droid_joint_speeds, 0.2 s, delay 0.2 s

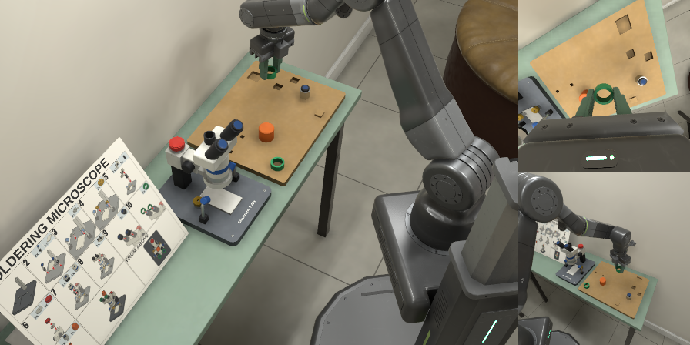R joints -39 47 72 1 58 6, 549 322 149, 3 5 -100, 55 -84 -2, 34. Torso joints 417. Base. Camera -688 505 1236, 63 -8 -77, -13 -99 -1

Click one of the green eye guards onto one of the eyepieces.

[-0.34, -0.46, 0.49, 0.00, -0.30, 0.32, 0.78, 0.000, 0.000, 0.000, 0.00]
